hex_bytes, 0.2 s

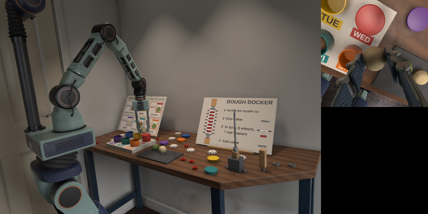R -133 354 1322, 0 100 0, 100 0 4, 40. Base. Camera 472, -1 17 99, 100 8 0

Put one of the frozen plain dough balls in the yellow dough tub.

A1871A803804808750B58800800800
